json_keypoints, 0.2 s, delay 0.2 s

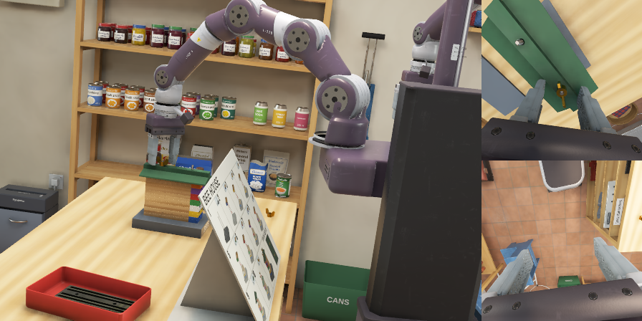R 345 -58 357, 0 0 -100, 0 100 0, 94. L 278 613 181, 0 1 -100, -55 84 1, 50. Base. Camera -1407 432 611, 97 -2 -24, 1 -99 10
{"right": {"points": [345.5, -58.3, 476.6, 345.3, -115.5, 356.7, 345.2, -1.5, 356.5]}, "left": {"points": [278.6, 612.1, 301.4, 259.0, 642.6, 181.8, 297.5, 584.2, 181.0]}, "base": [0.0, 0.0, 0.000]}

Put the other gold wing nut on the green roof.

{"right": {"points": [345.4, -58.5, 476.6, 345.3, -115.5, 356.6, 345.3, -1.5, 356.6]}, "left": {"points": [278.8, 610.9, 323.4, 259.2, 641.5, 203.8, 297.7, 583.0, 203.0]}, "base": [-0.1, 0.0, 0.000]}
